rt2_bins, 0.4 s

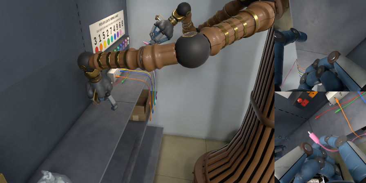R 648 -46 1282, 69 23 -68, -69 -8 -72, 0, tips 0 28 137, 11 0 178, 0 -24 92, -10 0 178. L 796 376 1103, 0 -40 -92, 53 78 -34, 0, tips 0 -29 136, 54 0 178, 0 22 87, -54 0 178. Base. Camera 399 1190 1641, 24 -84 -48, -97 -24 -5

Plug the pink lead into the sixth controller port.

0 131 63 95 118 154 113 255 128 128 128 128 128 128 128 128 128 128 128 128 128 128 128 128 128 128 255 128 128 128 128 128 128 128 128 128 128 128 128 128 128 128
